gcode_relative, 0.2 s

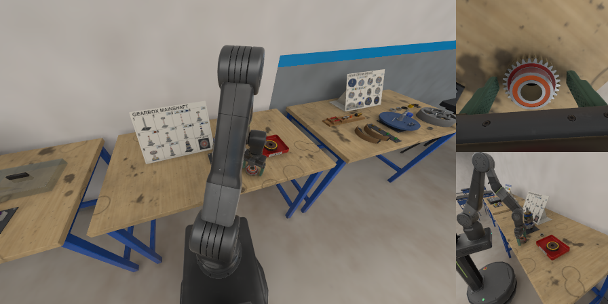R 423 -223 19, 0 0 -100, -64 -77 0, 94. Camera -88 -13 688, 70 -10 -70, -14 -99 0

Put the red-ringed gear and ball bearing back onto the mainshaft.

G91 G1 X0.0 Y0.5 Z0.0 A-0.4 B0.2 C0.0 S54.0
